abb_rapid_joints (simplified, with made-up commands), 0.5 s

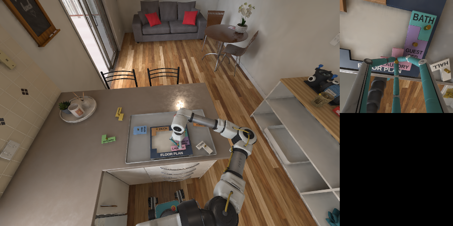R joints 89 49 -83 110 -92 96 -3, 456 -157 54, 0 -2 -100, -44 -90 2, 7, tips 0 -9 199, 8 5 199, -10 6 199. Torso joints 342. Base. Camera 88 -23 959, 59 -12 -80, -20 -98 0
MoveAbsJ [89.1,49.0,-82.9,110.1,-91.6,96.4,-3.3], v10, fine, tool0;
g_MoveTo 7.2;
Set_thumb [0.0,-9.2,199.4];
Set_index [8.3,5.0,199.5];
Set_middle [-9.6,5.6,199.1];
Set_torso [341.8];
Set_base [0.0,0.0,0.0];

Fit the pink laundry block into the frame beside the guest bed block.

MoveAbsJ [88.1,49.3,-83.4,110.3,-92.6,95.4,-3.3], v30, fine, tool0;
Set_thumb [0.0,4.7,194.5];
Set_index [-11.8,-5.8,190.4];
Set_middle [11.1,-5.2,189.4];
